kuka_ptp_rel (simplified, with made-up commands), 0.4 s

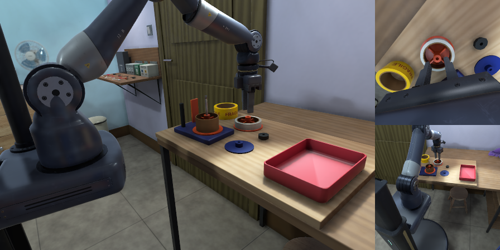R joints -4 56 60 0 64 -162, 636 40 890, 0 0 -100, -25 -97 0, 32. Torso joints 500. Base. Camera 118 -603 1134, 37 86 -34, 90 -42 -8

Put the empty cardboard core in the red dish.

PTP_REL {A1 -1.23, A2 -10.09, A3 4.12, A4 0.40, A5 6.21, A6 5.54}
GRIP(26.0)
